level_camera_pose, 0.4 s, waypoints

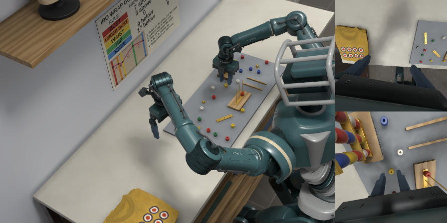R 125 1431 1546, -1 100 1, 83 1 -56, 31. L -121 1202 1086, 0 100 0, 68 0 73, 110. Base. Camera 2289, -7 72 69, 99 10 0
R531858637499600501583501444031 L470801522500600500568500573110 B500500500

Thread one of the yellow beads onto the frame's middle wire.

R531864636499600501583501444031
